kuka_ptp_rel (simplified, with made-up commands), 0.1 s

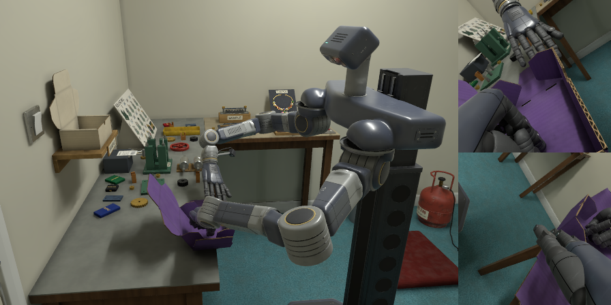R joints 63 75 -94 88 112 -70 -94, 452 -209 808, 23 8 -97, -30 95 1, 29, tips 55 104 74, 26 144 97, 4 153 102, -16 142 101, -39 123 85. L joints 41 80 -105 88 124 -36 -58, 475 25 814, 4 -25 -97, -16 95 -25, 0, tips 21 -44 80, 17 -46 124, 6 -43 75, -10 -41 66, -22 -39 60. Torso joints 489. Base. Camera 492 1001 1466, -8 -93 -36, -100 9 0

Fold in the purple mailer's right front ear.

R: PTP_REL {A1 -1.09, A2 -0.29, A3 0.89, A4 -0.62, A5 -0.45, A6 0.61, A7 -3.02}
R: GRIP(29.4)
R: SET_ring({ring_x -1.6, ring_y 0.6, ring_z -1.6})
L: SET_index({index_x -0.5, index_y -1.0, index_z 0.0})
